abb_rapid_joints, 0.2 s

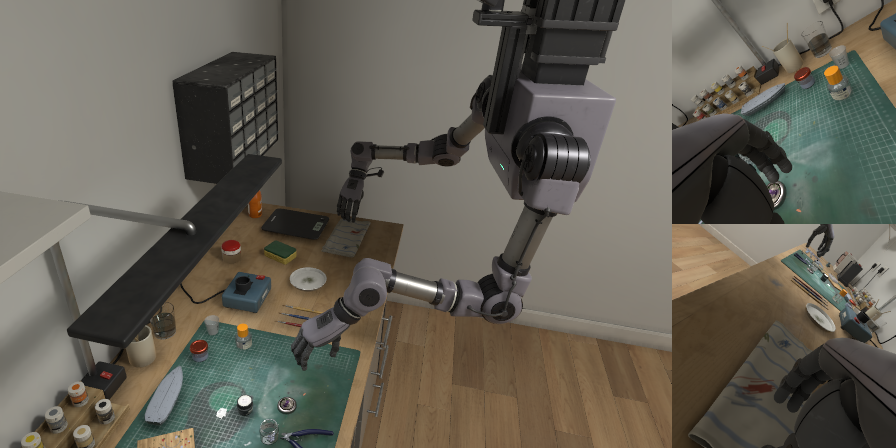R joints 8 40 72 80 -82 -91, 412 -463 46, 4 3 -100, 27 96 4, 40, tips 15 19 124, 23 74 126, 5 75 125, -13 75 122, -34 75 110. L joints 3 2 102 -5 -68 11, 499 300 103, 0 0 -100, -98 -18 0, 55, tips 15 -11 124, 24 -82 125, 5 -82 126, -14 -82 122, -36 -83 109. Torso joints 700. Base. Camera 461 1143 960, 1 -86 -51, -100 -3 4
T_ROB_R: MoveAbsJ [8.4,40.4,72.2,79.5,-82.1,-90.9], vmax, fine, tool0;
T_ROB_R: g_MoveTo 40.0;
T_ROB_R: Set_thumb [15.1,19.3,124.1];
T_ROB_R: Set_index [22.9,74.1,125.5];
T_ROB_R: Set_middle [5.0,74.6,125.3];
T_ROB_R: Set_ring [-13.2,74.6,121.9];
T_ROB_R: Set_little [-34.0,75.3,109.7];
T_ROB_L: MoveAbsJ [3.1,2.1,101.9,-4.6,-68.4,11.0], vmax, fine, tool0;
T_ROB_L: g_MoveTo 55.4;
T_ROB_L: Set_thumb [14.7,-11.4,124.4];
T_ROB_L: Set_index [23.6,-81.6,125.2];
T_ROB_L: Set_middle [5.0,-81.9,125.6];
T_ROB_L: Set_ring [-13.9,-82.0,121.8];
T_ROB_L: Set_little [-35.5,-82.6,109.1];
Set_torso [699.6];
Set_base [0.0,0.0,0.0];

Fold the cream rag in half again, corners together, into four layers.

T_ROB_R: MoveAbsJ [9.1,39.4,70.0,78.6,-81.8,-93.3], vmax, fine, tool0;
T_ROB_R: g_MoveTo 40.7;
T_ROB_R: Set_thumb [15.2,19.0,124.2];
T_ROB_R: Set_index [23.1,74.3,125.7];
T_ROB_R: Set_middle [5.0,74.6,125.5];
T_ROB_R: Set_ring [-13.7,74.4,121.9];
T_ROB_R: Set_little [-34.2,75.1,109.7];
T_ROB_L: Set_thumb [14.8,-12.0,124.4];
T_ROB_L: Set_index [23.7,-81.0,125.2];
T_ROB_L: Set_middle [5.0,-82.0,125.6];
T_ROB_L: Set_ring [-14.0,-81.3,121.8];
T_ROB_L: Set_little [-35.7,-82.8,109.1];
Set_base [-0.2,-0.2,0.0];
